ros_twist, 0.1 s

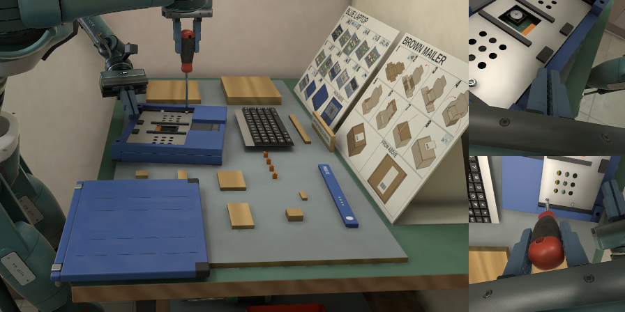R 416 117 203, 1 0 -100, -99 -10 -1, 33. L 282 107 49, 14 -82 -56, -99 -16 -1, 3. Base. Camera 151 -1304 506, 25 90 -37, 97 -25 3

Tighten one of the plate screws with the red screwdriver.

right_twist: {linear: {x: 0.000, y: 0.000, z: 0.000}, angular: {x: 0.00, y: 0.00, z: -2.05}}
right_gripper: {position: 0.018}
left_twist: {linear: {x: 0.000, y: 0.000, z: 0.000}, angular: {x: 0.00, y: 0.00, z: 0.00}}
left_gripper: {position: 0.007}
cmd_vel: {linear: {x: 0.000, y: 0.000}, angular: {z: 0.00}}
